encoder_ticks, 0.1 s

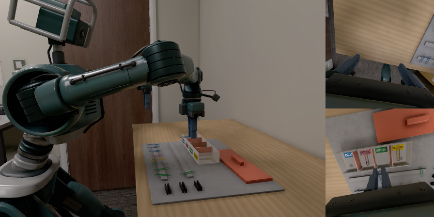R joints 107 20 -104 88 -74 83 -119, 480 -59 81, 0 -1 -100, 8 -100 1, 10. L joints 102 70 -79 125 -74 105 -123, 344 282 146, 0 0 -100, 0 -100 0, 110. Torso joints 266. Base. Camera 258 -800 305, 15 98 -16, 99 -16 -2
3264,2280,862,3055,1204,2992,689,10,3205,2843,1144,3465,1205,3246,651,110,266,0,0,2048

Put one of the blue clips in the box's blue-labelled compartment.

3243,2168,872,2920,1207,3001,697,8,3205,2844,1144,3465,1206,3245,650,110,266,0,0,2048
